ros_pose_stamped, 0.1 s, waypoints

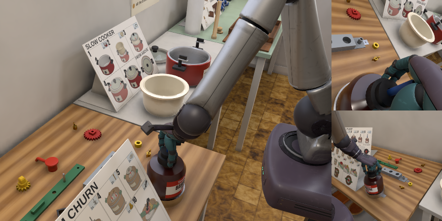R 419 75 154, 1 1 -100, 52 -85 0, 50, tips 16 12 124, 24 77 125, 6 77 125, -10 43 56, -22 41 51. Base. Camera 251 776 795, 21 -80 -56, -95 -30 7
pose: {position: {x: 0.4191, y: 0.0748, z: 0.1537}, orientation: {x: -0.962, y: -0.272, z: -0.006, w: 0.002}}
gripper: {position: 0.0503}
thumb: {thumb_x: 0.0161, thumb_y: 0.0117, thumb_z: 0.1244}
index: {index_x: 0.0239, index_y: 0.0770, index_z: 0.1252}
middle: {middle_x: 0.0058, middle_y: 0.0771, middle_z: 0.1251}
ring: {ring_x: -0.0100, ring_y: 0.0425, ring_z: 0.0562}
little: {little_x: -0.0218, little_y: 0.0413, little_z: 0.0511}
base: {forward: 0.0000, left: 0.0000, turn_left: 0.000}

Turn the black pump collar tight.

pose: {position: {x: 0.4175, y: 0.0750, z: 0.1537}, orientation: {x: -1.000, y: 0.028, z: 0.000, w: 0.001}}
gripper: {position: 0.0356}
thumb: {thumb_x: 0.0171, thumb_y: 0.0388, thumb_z: 0.1195}
index: {index_x: 0.0228, index_y: 0.0654, index_z: 0.1233}
middle: {middle_x: 0.0057, middle_y: 0.0673, middle_z: 0.1222}
ring: {ring_x: -0.0102, ring_y: 0.0419, ring_z: 0.0562}
little: {little_x: -0.0212, little_y: 0.0409, little_z: 0.0515}
base: {forward: -0.0001, left: -0.0002, turn_left: 0.000}
